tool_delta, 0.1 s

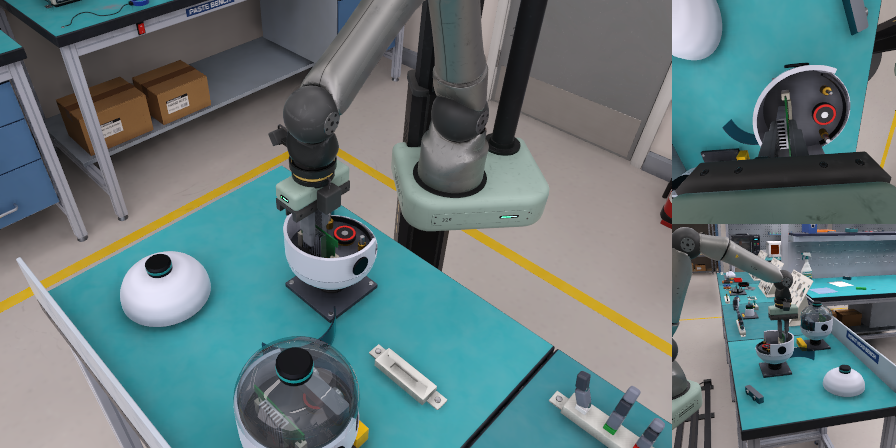R -34 643 687, 0 100 0, 72 0 69, 13. Base. Camera 799, 0 67 74, 100 0 0

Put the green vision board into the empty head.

R500500509500500500487 B500500500
